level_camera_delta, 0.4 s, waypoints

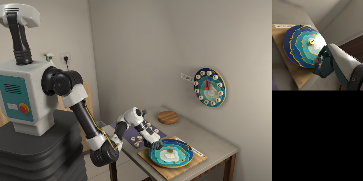R 61 863 1145, -1 100 0, 90 1 -43, 12, tips 18 28 107, 17 65 108, 7 45 62, -10 42 56, -22 42 51. Base. Camera 1729, -1 41 91, 100 4 0

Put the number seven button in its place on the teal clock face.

R501505501500498500488t501510495i502488495m500499501r500500500l500500500 B500500500
